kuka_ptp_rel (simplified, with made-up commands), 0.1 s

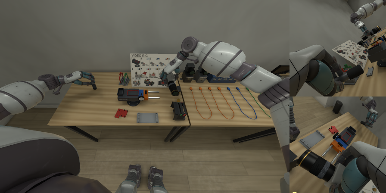R joints 77 39 -74 91 97 -79 -60, 649 -105 204, 6 -17 -98, -30 94 -18, 53, tips 22 21 153, 33 94 155, 9 94 155. L joints 10 71 -19 82 159 -52 -103, 590 514 155, 40 -50 -77, -47 61 -64, 14, tips 22 -40 153, 34 -73 155, 9 -74 154. Torso joints 567. Base. Head 8 54. Camera 102 9 717, 58 8 -81, 14 -99 0

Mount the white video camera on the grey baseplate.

R: PTP_REL {A1 0.37, A2 -2.22, A3 -0.35, A4 -0.20, A5 0.75, A6 -2.15, A7 -4.01}
R: GRIP(38.0)
L: PTP_REL {A1 0.01, A2 -0.10, A3 -0.15, A4 -0.12, A5 -0.09, A6 -0.04, A7 0.02}
L: GRIP(0.0)
